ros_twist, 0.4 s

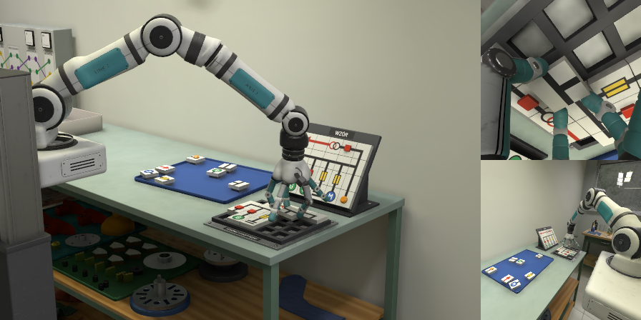R 524 -437 909, 0 6 -100, -1 100 6, 49, tips 0 -34 146, 119 -38 123, 18 26 145, -19 26 146, -113 -37 129. Base. Camera -882 -1652 1574, 68 68 -27, 70 -71 -1

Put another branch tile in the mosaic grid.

twist: {linear: {x: 0.000, y: 0.002, z: -0.017}, angular: {x: -0.02, y: -0.02, z: 0.02}}
gripper: {position: 0.035}
thumb: {thumb_x: 0.000, thumb_y: 0.000, thumb_z: 0.000}
index: {index_x: 0.000, index_y: 0.000, index_z: 0.000}
middle: {middle_x: 0.000, middle_y: 0.000, middle_z: 0.000}
ring: {ring_x: 0.000, ring_y: 0.000, ring_z: 0.000}
little: {little_x: 0.000, little_y: 0.000, little_z: 0.000}
cmd_vel: {linear: {x: 0.000, y: 0.000}, angular: {z: 0.000}}
